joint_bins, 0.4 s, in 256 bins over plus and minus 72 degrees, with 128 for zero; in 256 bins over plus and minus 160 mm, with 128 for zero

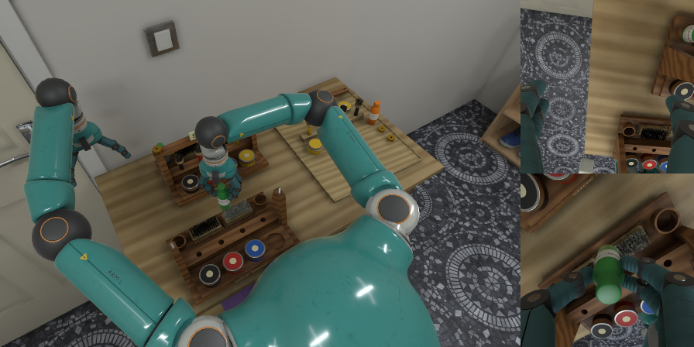R joints 122 43 -66 103 -79 100 35, 441 -5 141, 0 -1 -100, -60 -80 1, 26, tips 0 -22 145, 12 21 146, -12 21 146. L joints 130 54 -76 50 -81 107 -63, 645 238 225, 0 0 -100, 0 -100 0, 126, tips 0 75 145, 12 -74 147, -12 -74 147. Torso joints 364. Base. Camera -68 218 924, 51 -35 -79, -58 -82 -1

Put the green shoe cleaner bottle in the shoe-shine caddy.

137 97 125 98 123 128 109 21 128 128 128 128 128 128 128 128 128 128 128 128 128 128 128 128 255 128 128 128 128 128 128 128 128 128 128 128 128 128
